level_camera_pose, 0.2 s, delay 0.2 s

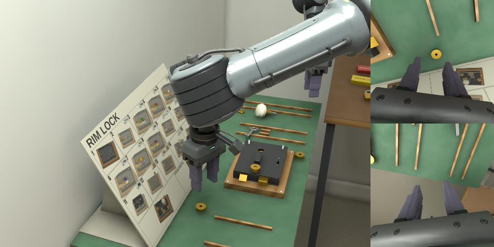R 370 694 1335, 0 100 0, -7 0 100, 40. L 34 738 952, 0 100 0, -75 0 -67, 42. Base. Camera 826, -1 52 86, 100 2 0
R592674584500600500493500600040 L508685488500600500425500433042 B500500500

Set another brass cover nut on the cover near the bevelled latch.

L506692487500600500445500417042
